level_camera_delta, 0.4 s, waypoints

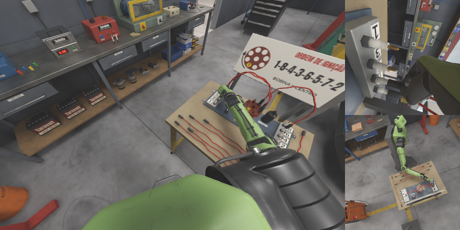R 393 587 614, 64 42 64, -69 -5 72, 0, tips 13 52 118, 14 71 127, 6 45 63, -10 43 56. Base. Head -18 56. Camera 698, 0 83 56, 100 0 0

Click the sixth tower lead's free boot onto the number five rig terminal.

R495502502496503499517t503470507i501497499m500499511r500497510
